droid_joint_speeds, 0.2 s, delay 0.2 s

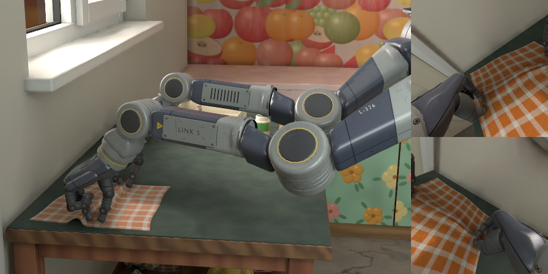R joints -25 64 51 44 -35 -59 -4, 726 -107 794, 0 13 -99, 100 -7 0, 0, tips 16 37 123, 17 53 123, 7 45 63, -10 43 56, -22 42 51. L joints 7 67 -49 36 39 -55 20, 740 95 795, -1 -13 -99, -100 6 0, 5, tips 15 -28 124, 17 -52 125, 6 -44 74, -10 -41 66, -22 -39 60. Torso joints 479. Base. Camera 373 1273 1278, 12 -96 -26, -99 -13 0

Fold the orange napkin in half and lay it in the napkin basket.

[0.00, 0.00, 0.00, 0.01, 0.00, 0.00, 0.00, 1.00, 0.001, 0.026, -0.010, 0.007, -0.024, -0.008, 0.000, 0.000, 0.000, 0.000, 0.000, 0.000, 0.000, 0.000, 0.000, 0.01, 0.01, 0.00, 0.01, 0.00, -0.02, 0.00, 1.00, 0.004, -0.034, -0.004, 0.002, 0.012, -0.005, 0.000, 0.000, 0.000, 0.000, 0.000, 0.000, 0.000, 0.000, 0.000, 0.001, 0.000, 0.000, 0.00]
